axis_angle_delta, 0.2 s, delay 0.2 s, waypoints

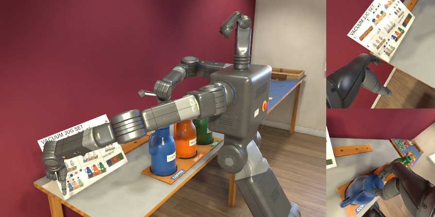R 366 46 290, 0 0 -100, 50 -87 0, 28, tips 18 23 124, 23 68 125, 6 66 125, -10 43 56, -22 42 51. L 485 572 164, 0 0 -100, -86 51 0, 92, tips 15 6 125, 23 -101 125, 6 -100 125, -10 -41 66, -21 -39 59. Base. Camera -410 1107 811, 56 -76 -33, -81 -58 -2

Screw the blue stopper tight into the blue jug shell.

right position: 0.1 0.1 0.0; rotation: -0.06 -0.09 0.99 0.6; gripper: 3.0; thumb: -0.3 -0.1 0.0; index: 0.2 0.1 0.0; middle: 0.2 0.3 0.0; ring: 0.0 0.0 0.0; little: 0.0 0.0 0.0
left position: 0.0 0.0 0.0; rotation: 0.55 0.28 -0.79 0.5; gripper: 9.2; thumb: 0.1 0.1 0.0; index: 0.0 0.1 0.1; middle: -0.1 -0.1 0.0; ring: 0.0 0.0 -0.1; little: 0.0 0.0 0.0
base: 0.0 0.0 0.0
